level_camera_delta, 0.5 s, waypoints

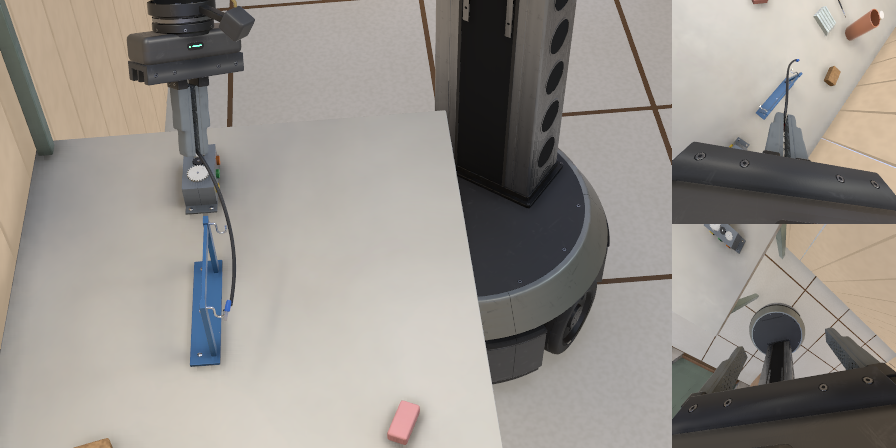R -184 744 1237, 0 100 0, -81 0 59, 110. L -200 829 853, -1 86 -51, -81 -30 -50, 4. Camera 1031, -4 75 66, 100 6 0

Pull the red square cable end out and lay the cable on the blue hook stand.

R500500500 L486500490494510498496
